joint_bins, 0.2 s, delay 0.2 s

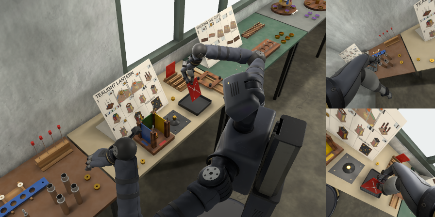R joints 108 84 -92 118 85 -93 49, 417 -395 217, -33 7 -94, 90 -27 -33, 0, tips 15 39 124, 25 51 125, 5 52 125, -10 43 56, -22 42 51. L joints 67 64 -18 119 76 -113 38, 443 343 347, 0 0 -100, -100 0 0, 96, tips 15 12 123, 21 -106 124, 4 -106 125, -13 -107 122, -28 -104 102. Torso joints 606. Base. Camera -26 826 1287, 32 -64 -70, -90 -45 0

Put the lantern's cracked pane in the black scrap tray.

116 130 122 119 124 140 118 0 128 128 128 128 128 128 128 128 128 128 128 128 128 128 128 128 128 128 128 128 128 128 255 128 128 128 128 128 128 128 128 128 128 128 128 128 128 128 128 128 128 128
